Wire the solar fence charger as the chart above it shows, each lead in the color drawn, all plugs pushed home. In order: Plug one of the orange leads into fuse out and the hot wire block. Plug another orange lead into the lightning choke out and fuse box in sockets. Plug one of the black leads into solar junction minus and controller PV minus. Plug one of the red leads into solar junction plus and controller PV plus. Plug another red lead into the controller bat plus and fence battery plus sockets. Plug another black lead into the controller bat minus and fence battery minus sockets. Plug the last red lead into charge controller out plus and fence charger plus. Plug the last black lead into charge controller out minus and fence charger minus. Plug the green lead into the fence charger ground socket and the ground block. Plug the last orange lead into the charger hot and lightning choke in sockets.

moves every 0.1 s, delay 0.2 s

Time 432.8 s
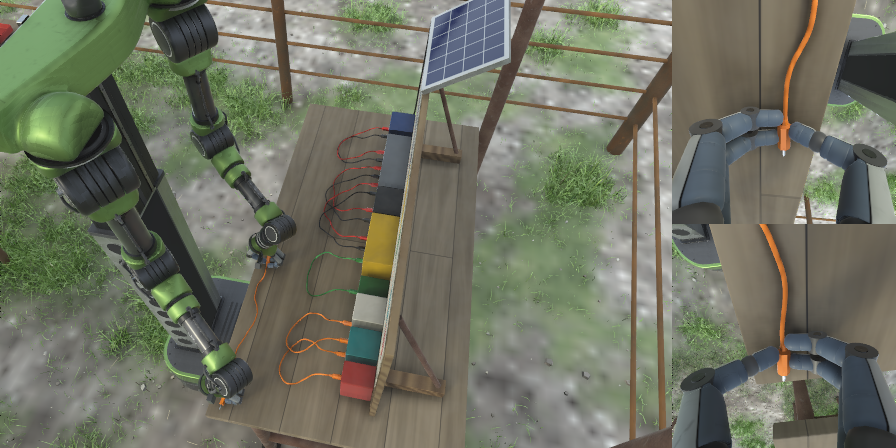C556 R424850335504600499598496480006t500487627i512509630m488511630e385763394 L445850443504600499402504520006t500513627i512491630m488489631e407764502

R500484505 L497484496t500493496
R500491503i500494497 L499491498
hold
Rm500493496 L500499500
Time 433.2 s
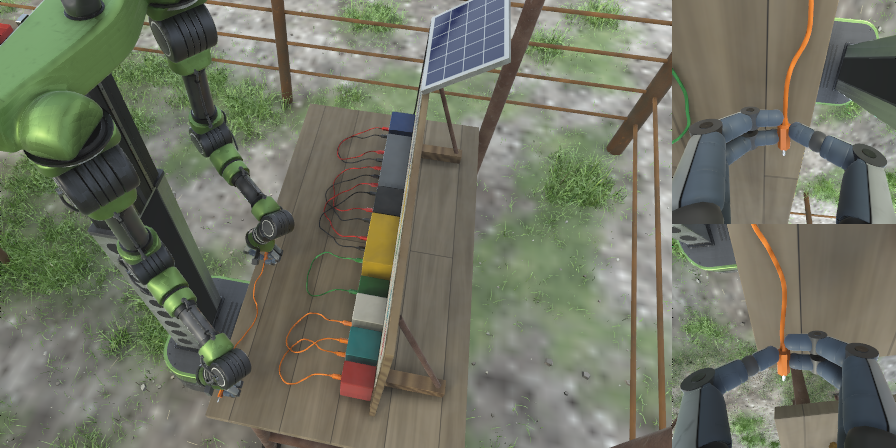C556 R424842338504600499598496480006t500487627i512509630m488511631e383763397 L444842441504600499402504520006t500513627i512491630m488489631e407763503

hold
hold
R511493509497493498500 L506494506498505496500
R523486518495486497500 L514488512496511493500
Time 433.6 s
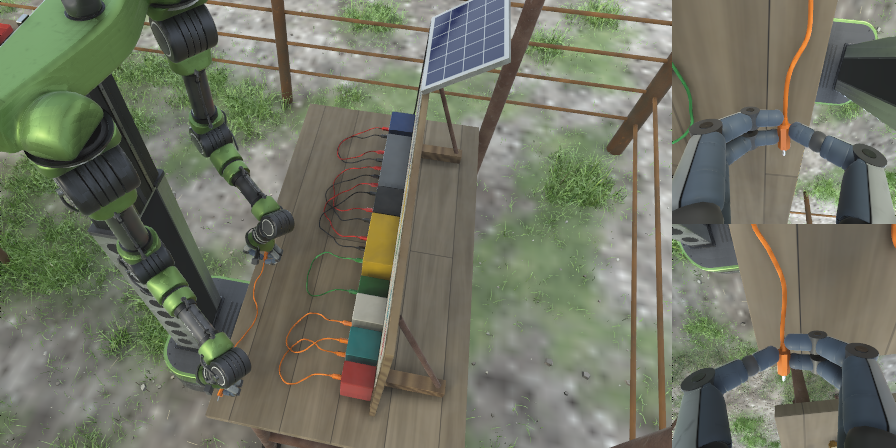C556 R424841338504600499598496480006t500487627i512509630m488511631e383763397 L444842441504600499402504520006t500513627i512491630m488489631e407763503

R533481526493480496500 L520484516494515490500
R534480528492479495500 L522484517493516489500
R535480528493479495500 L522484517493517488500
R535482527493478496500 L522484517494517488500
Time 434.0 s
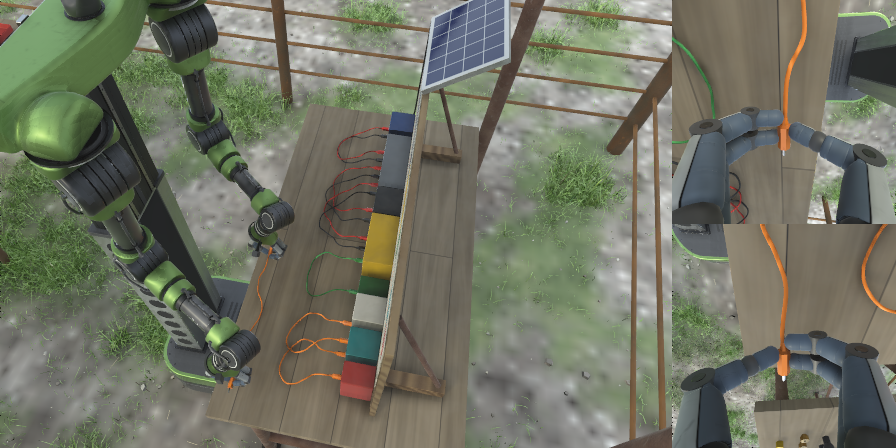C556 R434836345509599493600491500006t500487627i512509630m488511631e377762398 L450837445513599492407515534006t500513627i512491630m488489631e403763506

R536486527495478497500 L523485517495517489500
R536491528496477499500 L525488517497518490500
R536495528497477500500 L526491518500519492500
R536498528498477502500 L526494519503519493500
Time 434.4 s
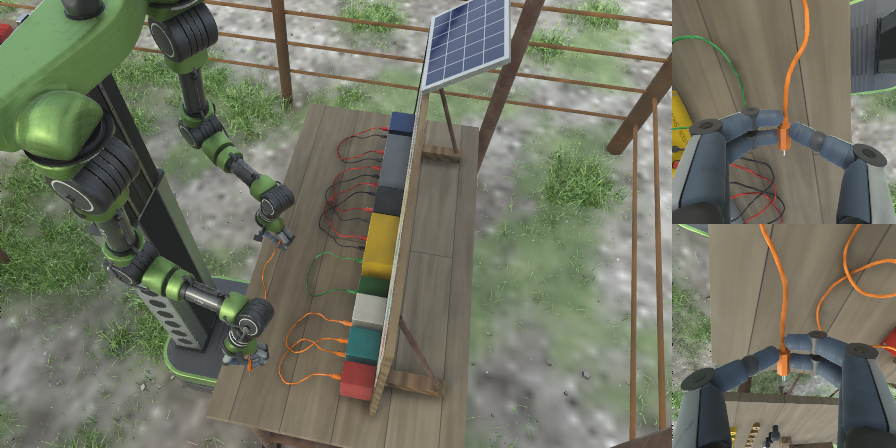C556 R448831356515598488595489530006t500487627i512509630m488511631e374762394 L460831452523595480421530553006t500513627i512491630m488489631e397762510

R536499528498477503500 L527496520504519494500
R536500528499478503500 L527498520506519495500
R536500529499478503500 L527499519507519497500
R535500529499477503500 L526499518509519500500
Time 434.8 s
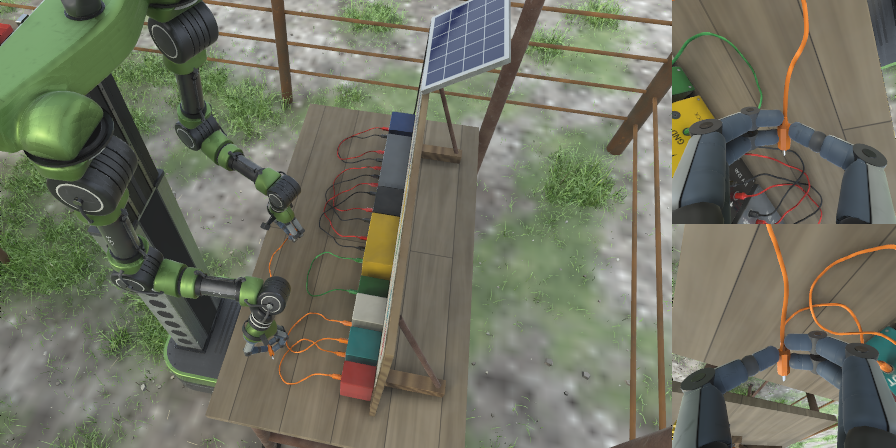C556 R460831366514598490583494555006t500487627i512509630m488511631e381763389 L470830459525595479438532571006t500513627i512491630m488489631e396762507

R535500529498477504500 L527499517509519501500
R535499528498477504500 L527499517510518502500
R535499527499478505500 L526499517510518502500
R534499527499478506500 L526498518510518503500
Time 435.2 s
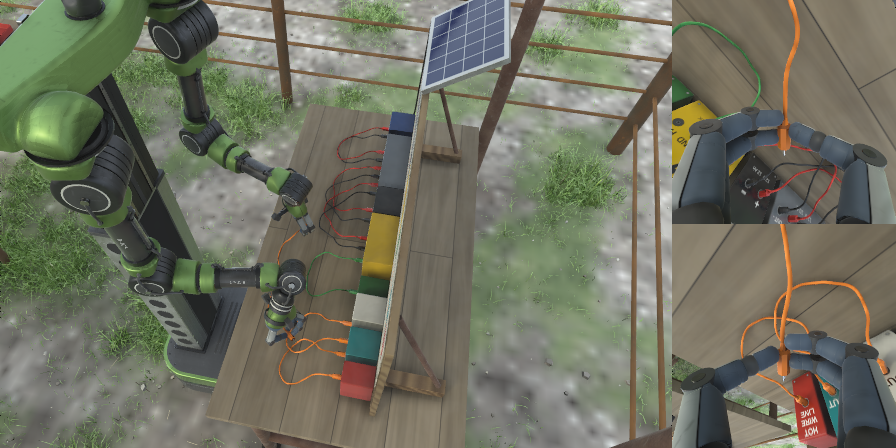C556 R471831375512599491567499574006t500487627i512509630m488511631e391764388 L478830464519597483453524585006t500513627i512491630m488489631e402763502

R534500527499478507500 L525498518510518504500
R534500528499478507500 L526498517509518504500
R534499527499478507500 L526499517509518504500
R534499527499479507500 L526499517509518504500
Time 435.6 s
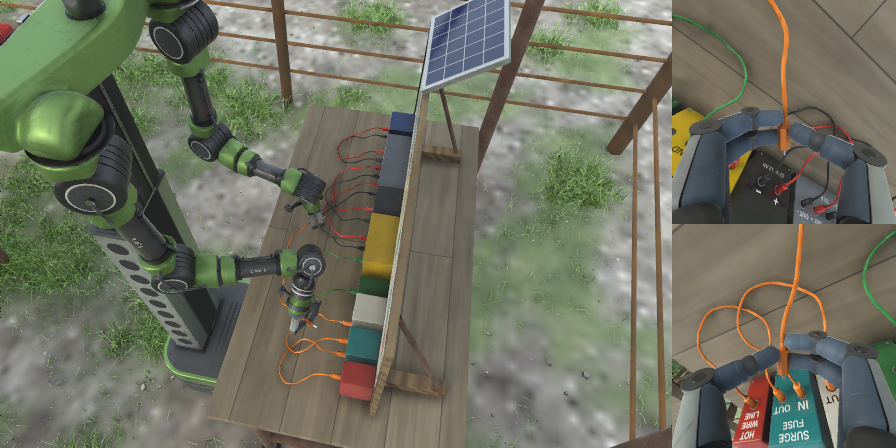C556 R485831386505600492542505591006t500487627i512509630m488511631e404763390 L488830472511599492475511596006t500513627i512491630m488489631e409764498

R535501526499479507500 L525499517509518504500
R535505525499480507500 L525498516509519504500
R529512517500485505500 L525498516510519504500
R521518509500491502500 L525498516509518504500
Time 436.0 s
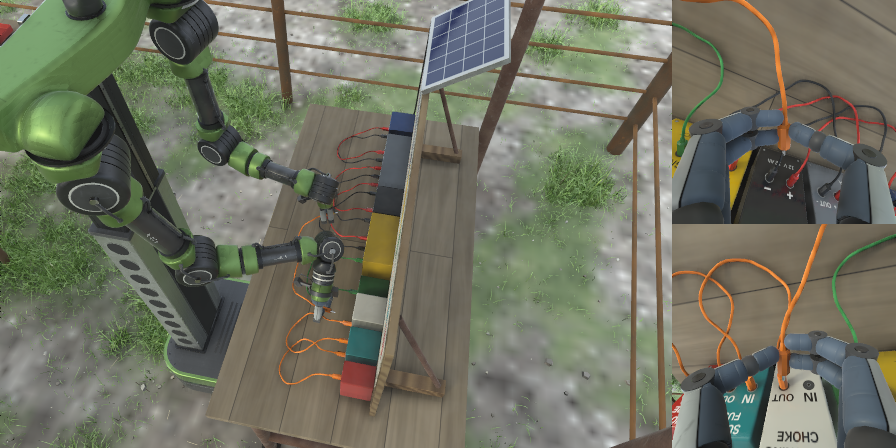C556 R495832395499600491520509597006t500487627i512509630m488511631e418760395 L496830477505600499494501600006t500513627i512491630m488489631e416764495

R512519502 L521498514508515503500
R507516500 L515499511506511502500
R504510499 L508499506504507501500
L504499503502504500500
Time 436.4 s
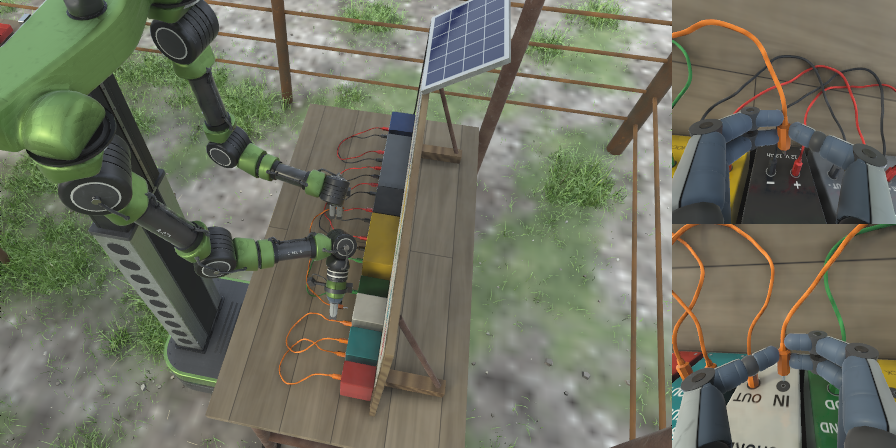C556 R502838397498599490512510599006t500487627i512509630m488511631e426757398 L504829483500600508513492599006t500513627i512491630m488489631e421763492

hold
hold
hold
hold
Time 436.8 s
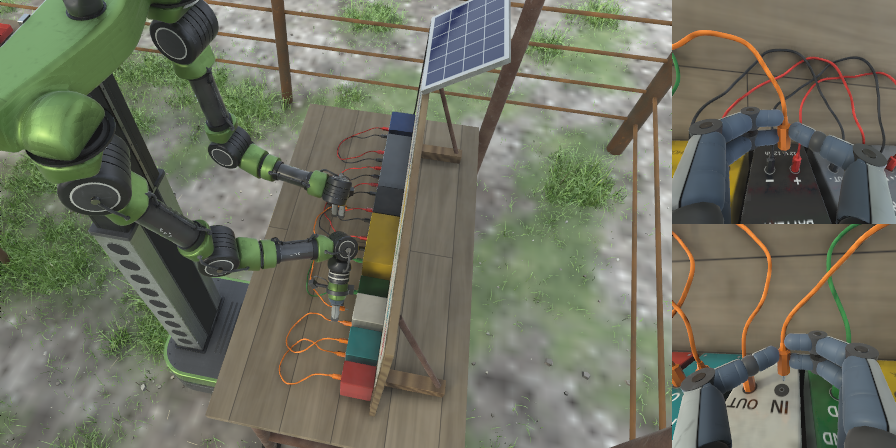C556 R502839397498600490512510599006t500487627i512509630m488511631e427756398 L505829484501599510517490598006t500513627i512491630m488489631e422763492

hold
hold
hold
R498499499 L498499499
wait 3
R503500498
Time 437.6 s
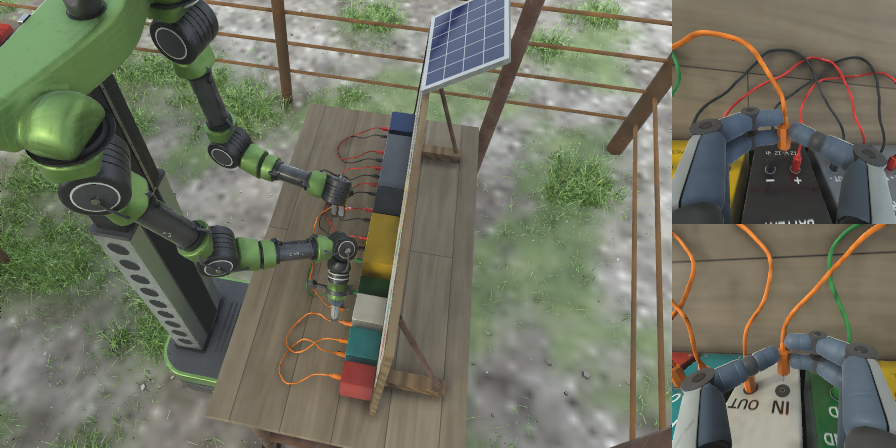C556 R502839397498600490512510599006t500487627i512509630m488511631e427756398 L505829483501599510517490598006t500513627i512491630m488489631e422763492

R506500496500500501500
R508499496
R508499496
R508499498
R507499498
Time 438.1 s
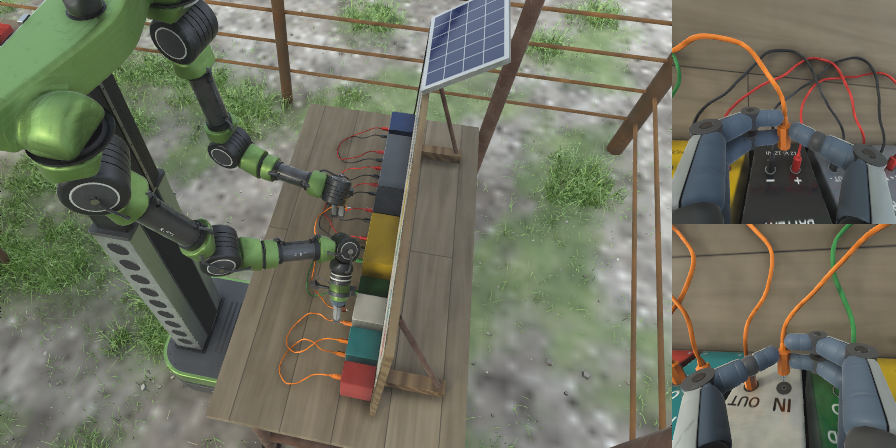C556 R505839395497599490512510599006t500487627i512509630m488511631e430755398 L505829483501599510517490598006t500513627i512491630m488489631e422763492

R505499498
R505499498
hold
hold
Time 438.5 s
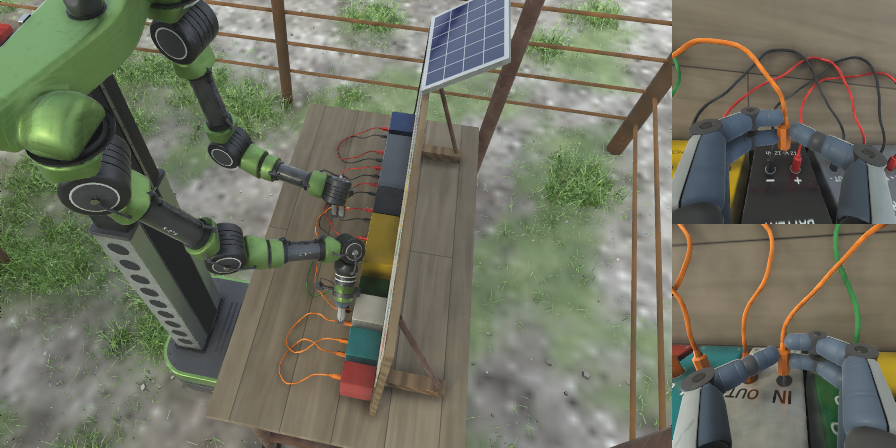C556 R507839395497599490512510599006t500487627i512509630m488511631e433753398 L505829483501599510517490598006t500513627i512491630m488489631e422763492

hold
hold
R504499499t500510495i500491495m500490495
R508499499t500510494m500489494
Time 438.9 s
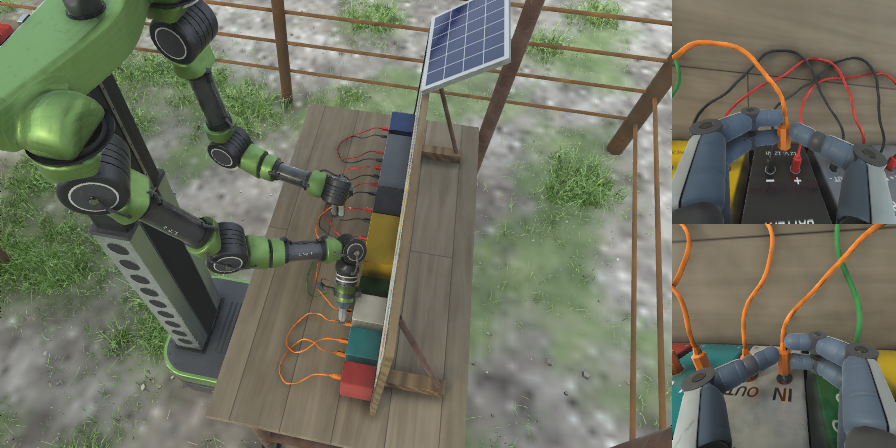C556 R507839395497599490512510599006t500487627i512509630m488511631e433753398 L505829483501599510517490598006t500513627i512491630m488489631e422763492

R511498498t500511494
R512498498
R512498498
R511498498
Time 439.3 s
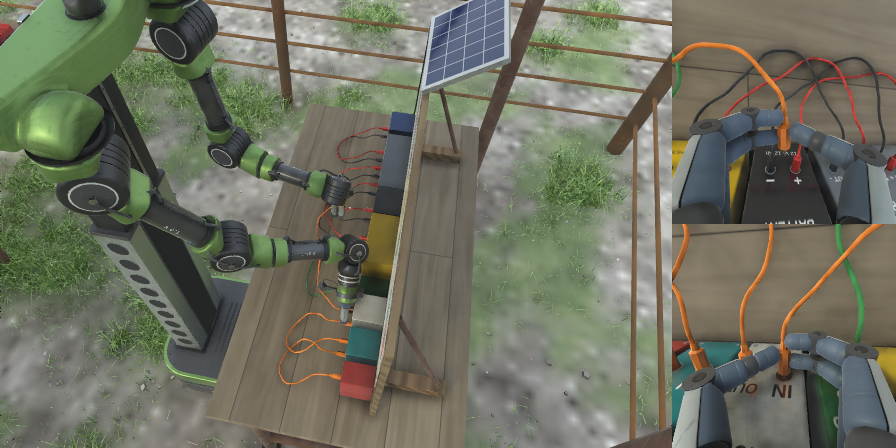C556 R509839394497599490512510599005t500488627i512509630m488511631e436751399 L505829483501599510517490598006t500513627i512491630m488489631e422763492

R510498498
hold
hold
hold
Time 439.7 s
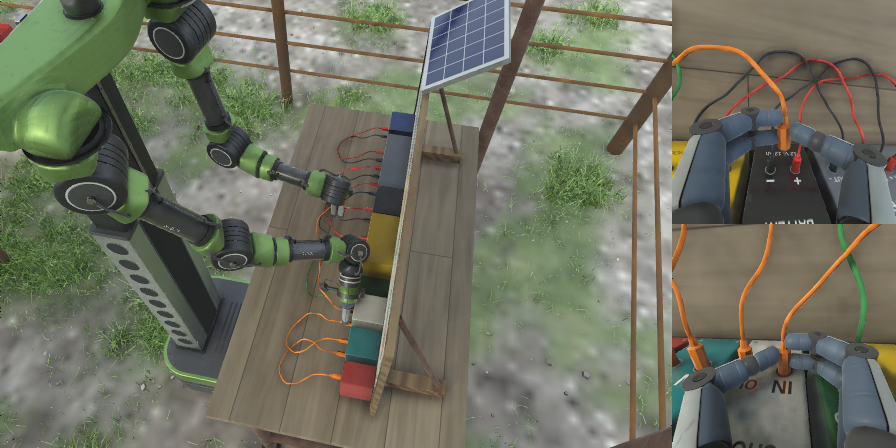C556 R510839394498599490512510599005t500488627i512509630m488511631e437751399 L504829484501599510517490598006t500513627i512491630m488489631e422763492

hold
R504498500500500500500t500508495i500492495m500491495
R499499501t500502499i500499498m500498498
R498499502t500494502i500508500m500506500
Rt500491503i500511501m500509500
Rt500491503i500510501m500509500
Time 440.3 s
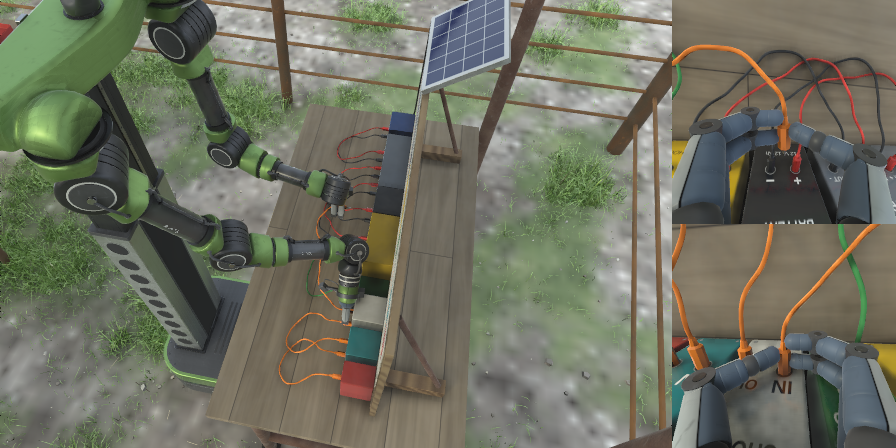C556 R510839394499599490512511599008t500487627i512511630m488513631e436752399 L505829483501599510517490598006t500513627i512491630m488489631e422763492

R497496501m500505500
R493484503500501500500t500498500i500502500
R488472503500503500500
R482472499502509497500
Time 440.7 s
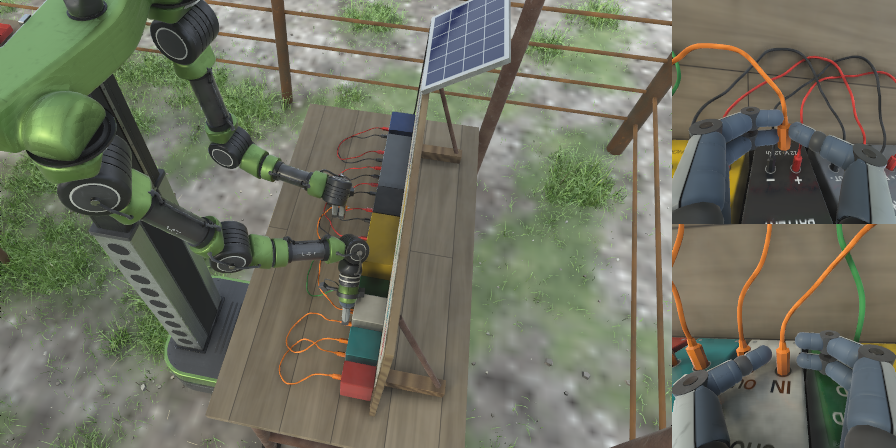C556 R510839395498599490512510599025t500478630i512520631m488520631e434753399 L505829483501599510517490598006t500513627i512491630m488489631e422763492

R478480493503515494500t500501500
R477489488505520493500
R478493486505521492500 L499499499
R479494486505522492500 L498499495
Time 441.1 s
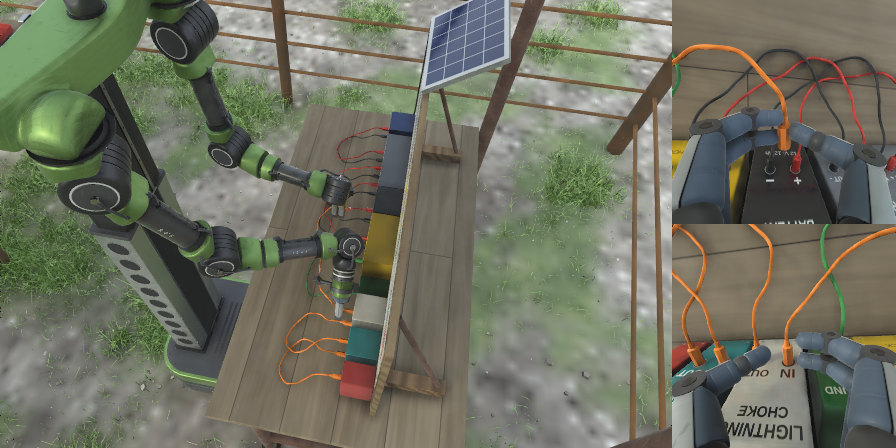C556 R503830394503600493528506596025t500479630i512520631m488520631e424758395 L505829483501599510517490598006t500513627i512491630m488489631e422763492

R479495486504522492500 L497499490
R479495486504522492500 L496499487
R479496487505522491500 L496500486
R479495487505522491500 L496500485
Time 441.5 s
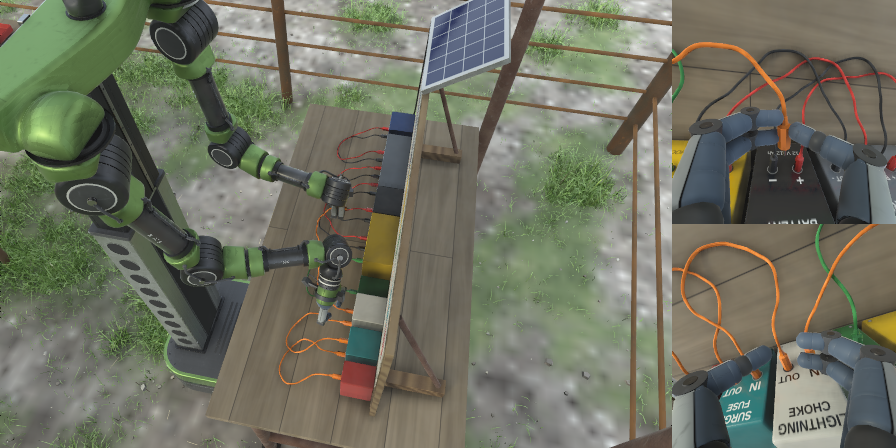C556 R496828388512599497552496585024t500479630i512520631m488520631e414761392 L504829481500599510517490598006t500513627i512491630m488489631e422763492

R479495487505522491500 L496499485
R479495487505522492500 L496499485
R479496487505522492500 L496499486
R479495487505522493500 L496500486
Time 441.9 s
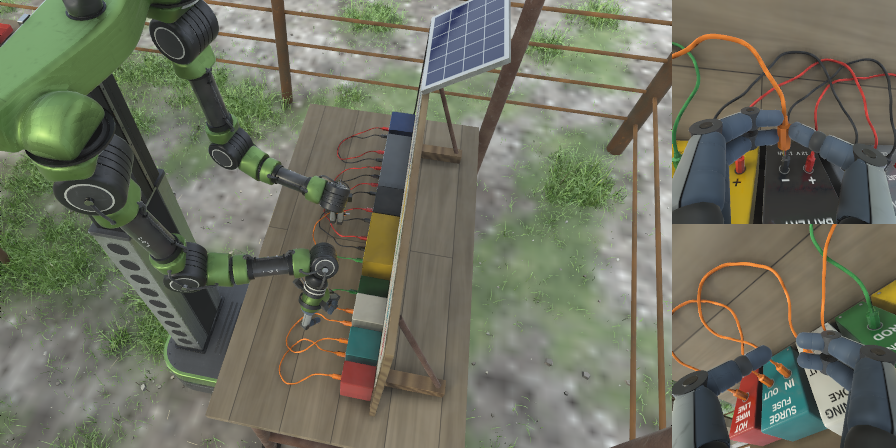C556 R490827384522598499572485568024t500479630i512520631m488520631e404763389 L504829475501599510517490598006t500513627i512491630m488489631e423763491

R479495487505522494500 L495500486
R479495487505522494500 L496499486
R479496487505522494500 L496499486
R479495487505522494500 L496499486
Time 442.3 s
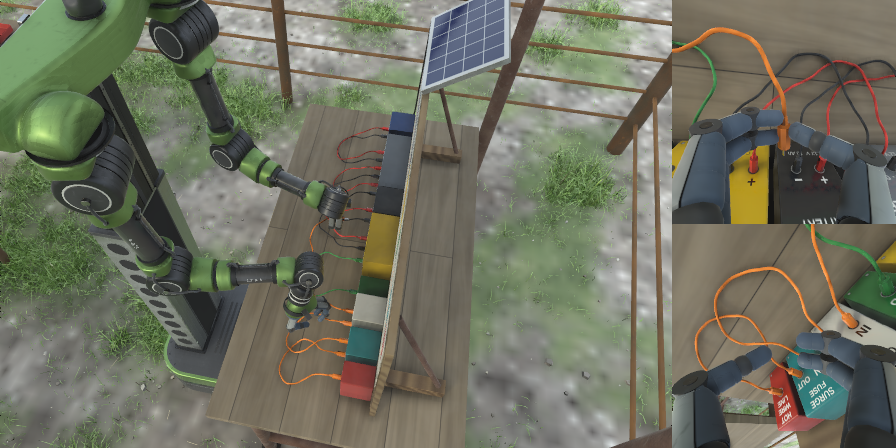C556 R483825379529596498586475545024t500479630i512520631m488520631e395764388 L502829470501599510517490598006t500513627i512491630m488489631e424763489

R479495487505523495500 L496499486
R479495487505523495500 L496499485
R479495487505523495500 L496500486
R479495487505522494500 L496500486
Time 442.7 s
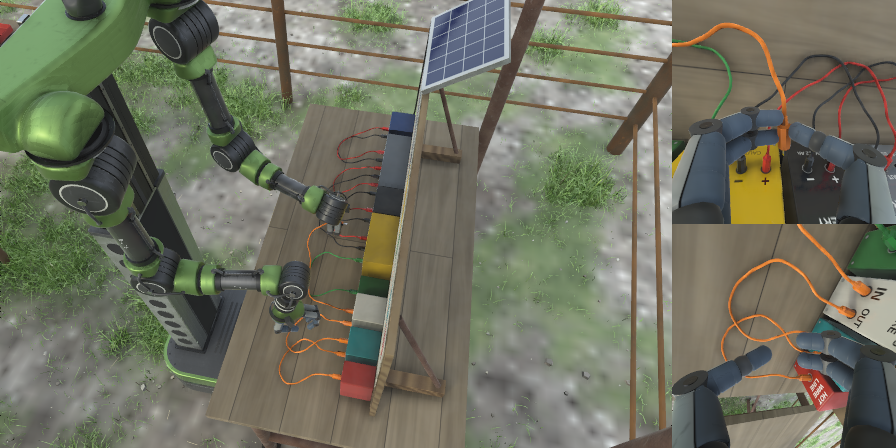C556 R477824374534594496592467522024t500479630i512520631m488520631e387764388 L502829466501599510517490598006t500513627i512491630m488489631e426762488

R479496487505522494500 L496499486
R482496489504519495500 L496499488
R487497492503514496500 L497499491
R492498495502509498500 L498500495
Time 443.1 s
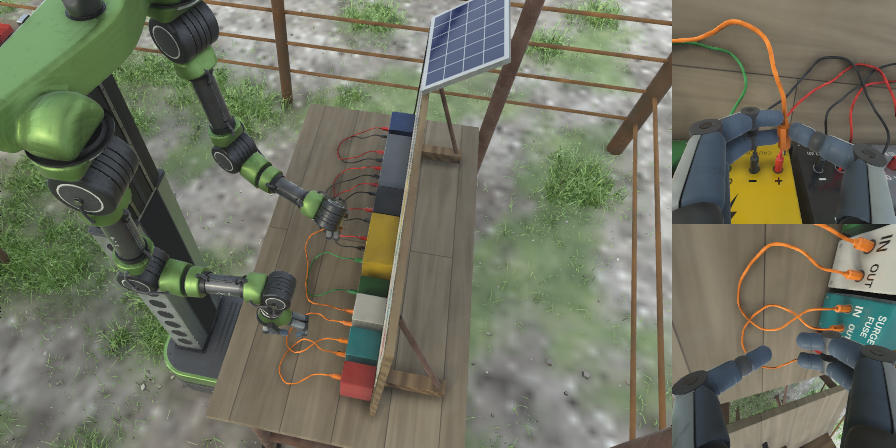C556 R470822369539592491591460491024t500479630i512520631m488520631e379763390 L500829460501599510517490598006t500513627i512491630m488489631e427762486

R496498498501505499500
hold
hold
hold
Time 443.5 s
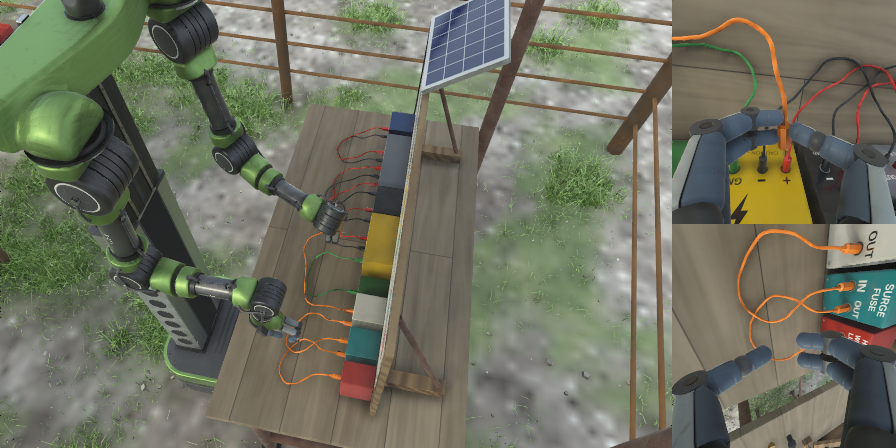C556 R468822368540591490589459483024t500479630i512520631m488520631e377763391 L500829459501599510517490598006t500513627i512491630m488489631e427762485

R498500500
hold
hold
hold
hold
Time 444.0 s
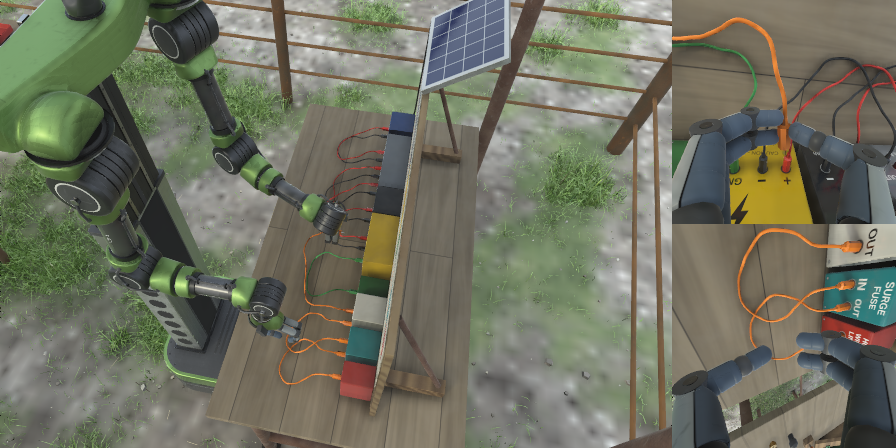C556 R468822367540591489589459483024t500479630i512520631m488520631e377763391 L500829459501599510517490598006t500513627i512491630m488489631e427762485

B499496496
B496484485
B493471472
B491464466
B491468469
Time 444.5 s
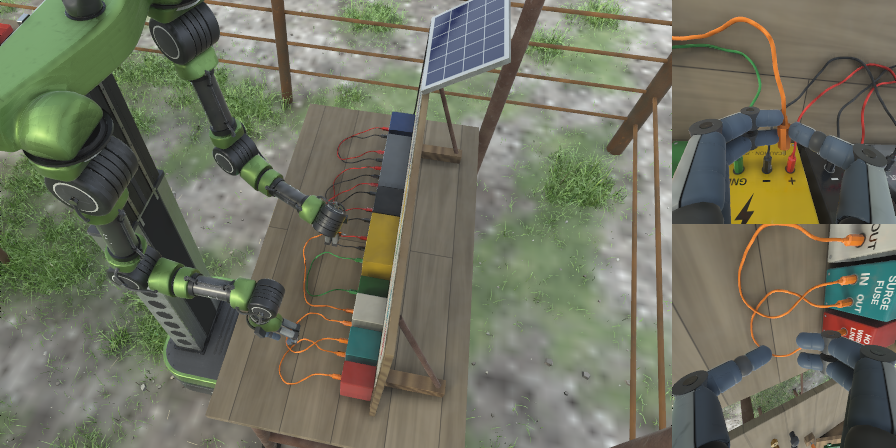C556 R464821363539591487589459481024t500479630i512520631m488520631e372763386 L499830453500600509520491598006t500513627i512491630m488489631e426762478

B494480481
R501498505 L500500505
hold
hold
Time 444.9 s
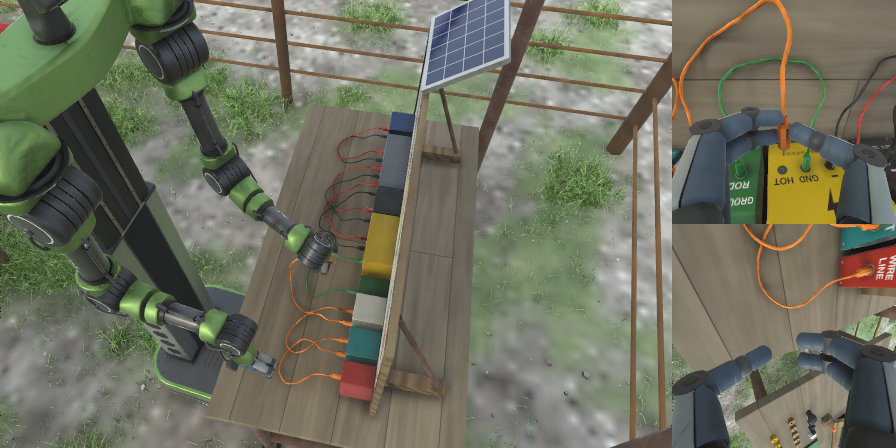C556 R450822342539591486587458473024t500479630i512520631m488520631e364763378 L492828429502599511527489596006t500513627i512491630m488489631e424762466

hold
hold
hold
hold
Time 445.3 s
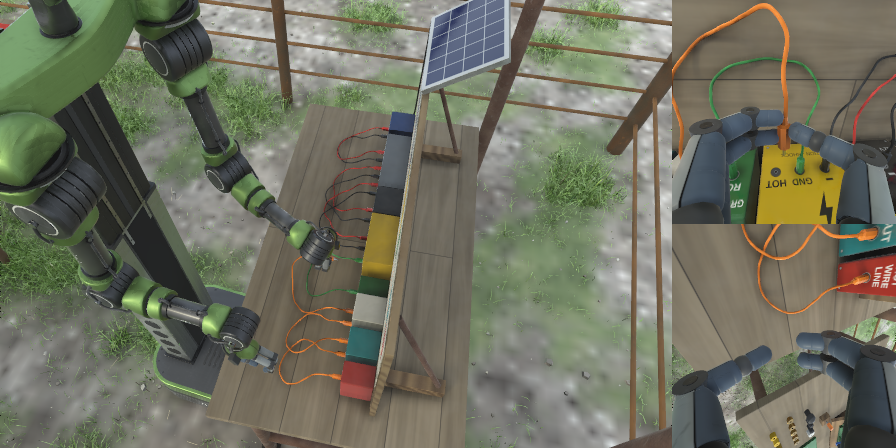C556 R453821347538591485587459474024t500479630i512520631m488520631e365763378 L494830434501600509527491596006t500513627i512491630m488489631e424762467

hold
hold
hold
hold
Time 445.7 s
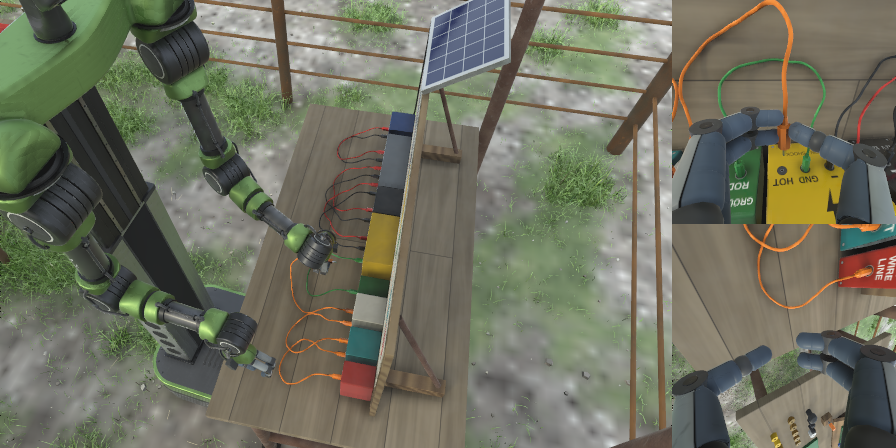C556 R451822345539591486587459474024t500479630i512520631m488520631e364763378 L493829432502599510527490596006t500513627i512491630m488489631e424762467

hold
hold
L519504493
L538510488
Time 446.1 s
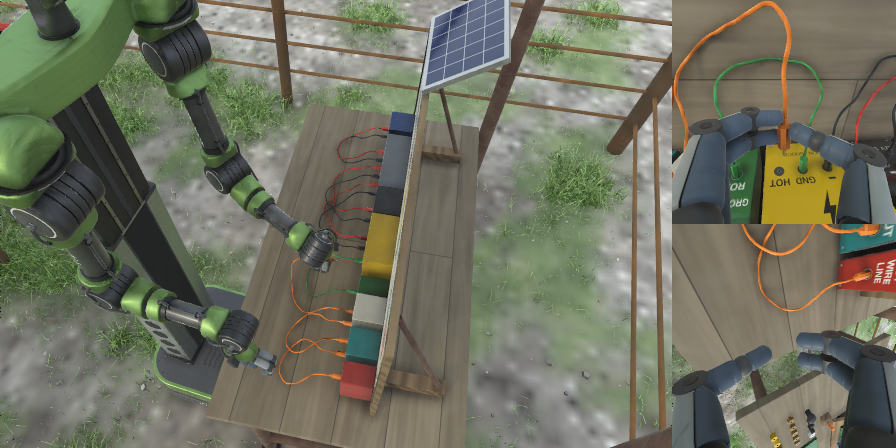C556 R452821346539591485587459474024t500479630i512520631m488520631e364763378 L494829433501600510527490596006t500513627i512491630m488489631e424762467

L543517488
L532521492
L518520497
L509515499
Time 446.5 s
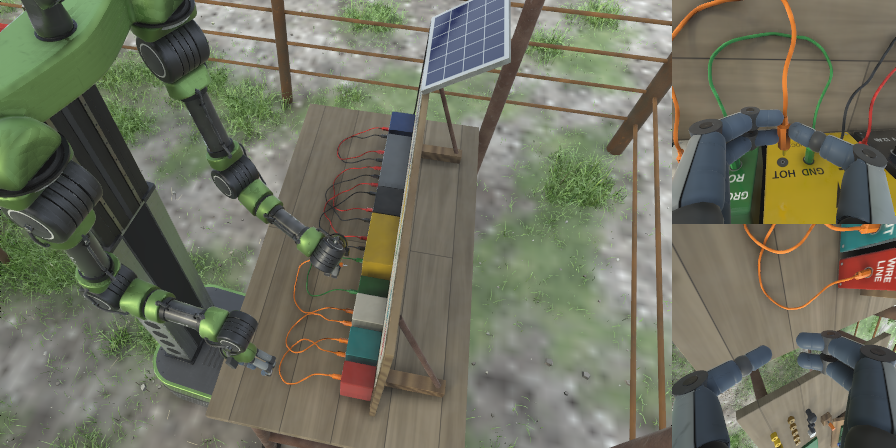C556 R452822345539591485587459474024t500479630i512520631m488520631e364763378 L505833430501599510527490596006t500513627i512491630m488489631e435758459

L503509500
L500505500
L500502500
hold
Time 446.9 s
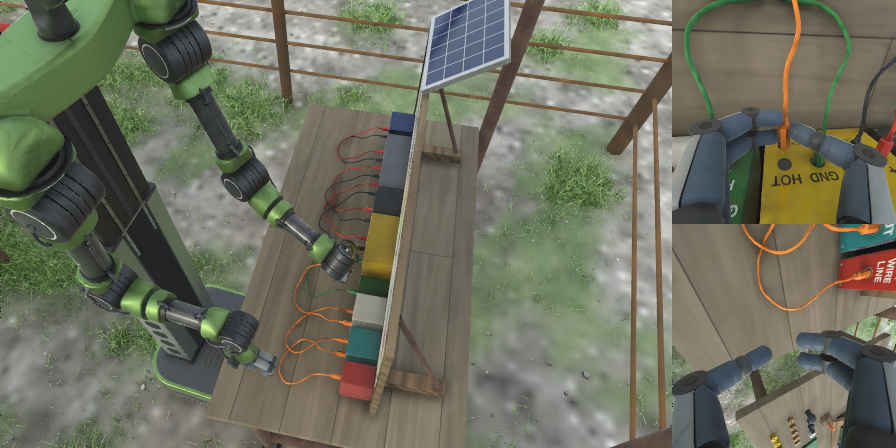C556 R452821345539591485587459474024t500479630i512520631m488520631e364763378 L509839429501599510527490596006t500513627i512491630m488489631e439757457

hold
hold
hold
hold
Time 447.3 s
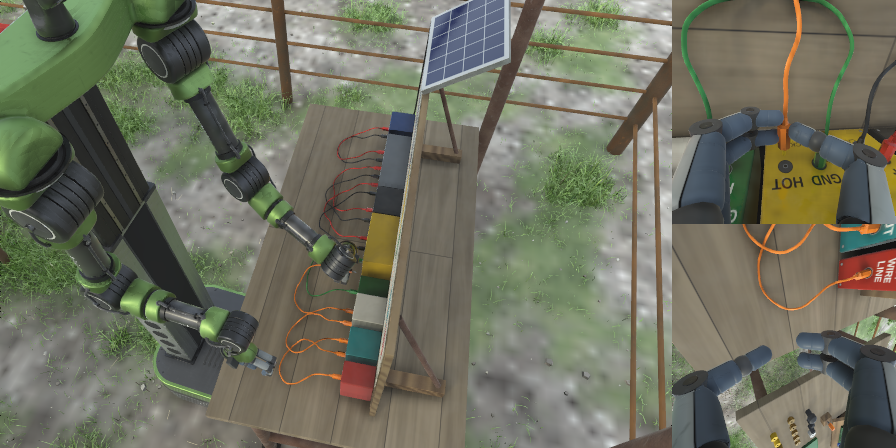C556 R452822345539591485587459474024t500479630i512520631m488520631e364763378 L509839429501599510527490596006t500513627i512491630m488489631e439756456

L503499501
L508499500
L511499500
L510500499
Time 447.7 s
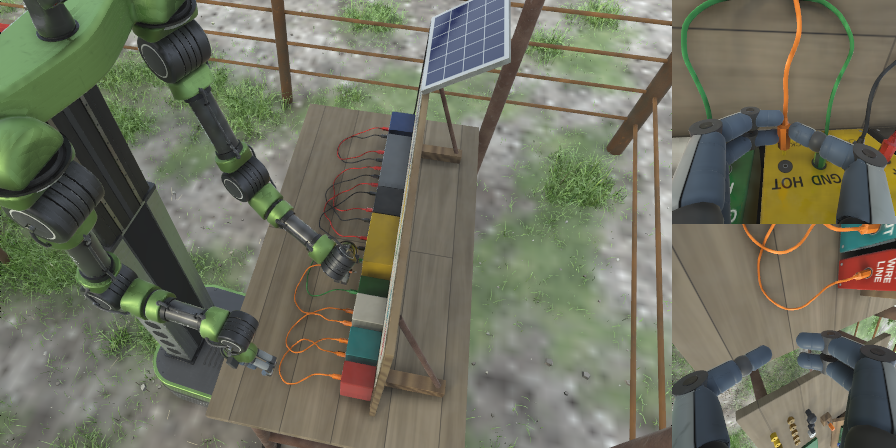C556 R452821345539591485587459474024t500479630i512520631m488520631e364763378 L509839429502599510527490596006t500513627i512491630m488489631e440756456

L508500499
L507499499
L505499500
L504499500
